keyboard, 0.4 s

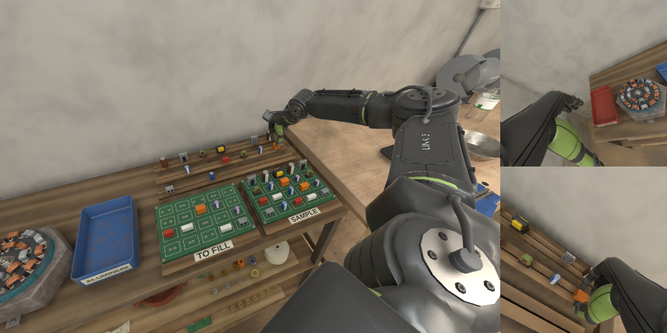R 94 495 667, -1 100 0, -39 0 92, 12, tips 15 28 124, 15 66 125, 6 43 74, -10 40 66, -21 39 59. L -569 216 1, 0 100 0, 66 0 -75, 96, tips 15 12 123, 21 -106 124, 4 -106 125, -13 -107 122, -28 -104 102. Base. Head -42 43. Camera 546, 0 69 73, 100 0 0

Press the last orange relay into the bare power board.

R> d8 f11 w17
